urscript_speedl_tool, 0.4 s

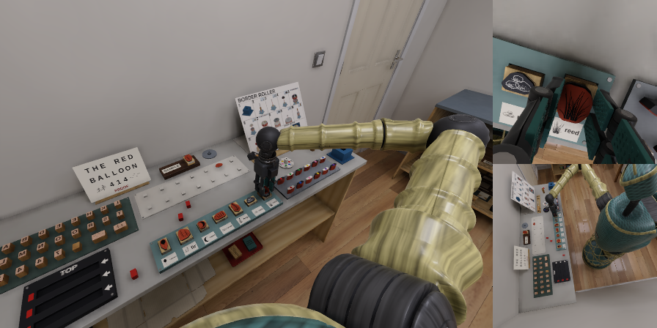R 73 627 597, -1 100 0, 83 1 56, 35. Base. Head -40 40. Camera 683, 0 65 76, 100 0 0

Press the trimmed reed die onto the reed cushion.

speedl(in_tool([-0.005, 0.004, 0.000, 0.00, 0.00, 0.01]), a=5)
rq_move(190)
set_base([0.000, 0.000, 0.000])
set_head([0.00, 0.00])
